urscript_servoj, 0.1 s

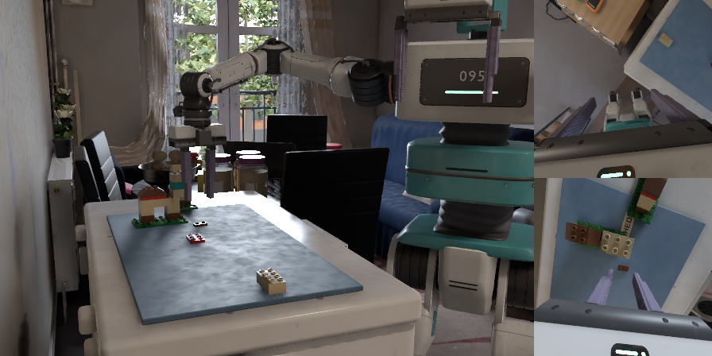R joints 54 112 -67 104 -80 76 116, 265 -588 91, 0 0 -100, -85 53 0, 46. L joints 122 9 -84 84 121 -103 81, 373 -15 339, 0 0 -100, 0 -100 0, 128. Torso joints 380. Base. Camera 1314 152 371, -87 -46 -19, -47 88 0
servoj([0.9354, 1.9481, -1.1688, 1.8146, -1.4000, 1.3274, 2.0227]) # right
rq_move(164) # right
servoj([2.1301, 0.1530, -1.4593, 1.4733, 2.1156, -1.7973, 1.4160]) # left
rq_move(0) # left
set_torso([0.380])
set_base([0.000, 0.000, 0.0000])

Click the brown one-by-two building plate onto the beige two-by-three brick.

servoj([0.9067, 1.9259, -1.2309, 1.8117, -1.4218, 1.2386, 2.0391]) # right
set_base([0.000, 0.000, 0.0002])
